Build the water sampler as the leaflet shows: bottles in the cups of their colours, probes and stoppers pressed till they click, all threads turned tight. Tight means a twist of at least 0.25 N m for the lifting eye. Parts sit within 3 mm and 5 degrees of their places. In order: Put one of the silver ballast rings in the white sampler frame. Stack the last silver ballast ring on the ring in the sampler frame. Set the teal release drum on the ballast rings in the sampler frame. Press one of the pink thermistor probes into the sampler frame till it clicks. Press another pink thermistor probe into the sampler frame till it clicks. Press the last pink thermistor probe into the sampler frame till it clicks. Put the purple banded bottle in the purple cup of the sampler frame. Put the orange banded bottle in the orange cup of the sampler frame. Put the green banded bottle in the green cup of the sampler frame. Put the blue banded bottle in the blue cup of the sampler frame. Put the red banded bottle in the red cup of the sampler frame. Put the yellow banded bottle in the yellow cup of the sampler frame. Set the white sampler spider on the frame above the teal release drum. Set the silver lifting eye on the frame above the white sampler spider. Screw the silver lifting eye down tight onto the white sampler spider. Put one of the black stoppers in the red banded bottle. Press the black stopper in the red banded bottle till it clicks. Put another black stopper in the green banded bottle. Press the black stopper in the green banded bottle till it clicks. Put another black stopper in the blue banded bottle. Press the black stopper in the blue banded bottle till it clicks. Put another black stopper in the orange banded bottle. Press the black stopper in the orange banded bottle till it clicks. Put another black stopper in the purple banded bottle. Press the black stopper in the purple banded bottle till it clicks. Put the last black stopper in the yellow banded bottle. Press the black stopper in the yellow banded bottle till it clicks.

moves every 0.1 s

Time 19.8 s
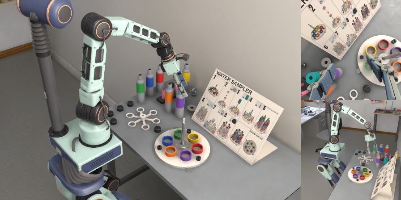C537 R538756615542591496495498400080e448652567

R503502536500518499500
R503502537501518498500
R503502538500518499500
R504503537500518499500
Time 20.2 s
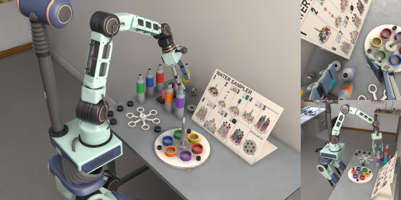C537 R540757633540590482464498407080e454657585

R504504538500518499500
R504505537500518499500
R505507538500518499500
R506510538500518499500
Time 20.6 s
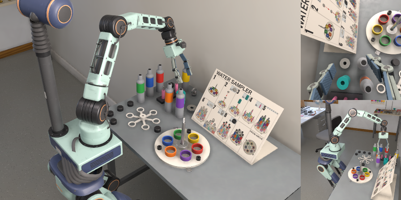C537 R541759648536589472443498418080e460669604

R507513539500518499500
R508519538500518499500
R510526532500516499500
R512533522500515499500
